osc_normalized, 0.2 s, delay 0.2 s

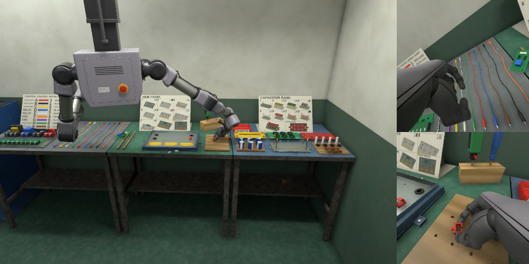R 308 -618 809, 0 52 -85, 98 -15 -10, 7, tips 13 31 124, 22 61 125, 5 44 66, -12 41 59, -27 38 54. L 460 310 1007, 0 0 -100, -100 0 0, 9, tips 15 -30 108, 22 -63 110, 5 -44 74, -11 -40 66, -27 -38 59. Base. Camera -1312 -172 1599, 90 -18 -40, -20 -98 -1

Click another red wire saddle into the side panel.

[0.001, 0.004, 0.091, 0.000, 0.000, 0.000, 1.00, 0.000, 0.000, 0.000, 0.000, 0.000, 0.000, 0.000, 0.006, -0.003, -0.001, 0.003, -0.006, 0.000, 0.004, -0.007, 0.000, 0.000, 0.000, 0.000, 0.000, 0.000, 0.82, 0.000, 0.000, 0.000, 0.000, 0.000, 0.000, 0.000, 0.000, 0.000, 0.000, 0.000, 0.000, 0.000, 0.000, 0.000, 0.000, 0.000, 0.000]
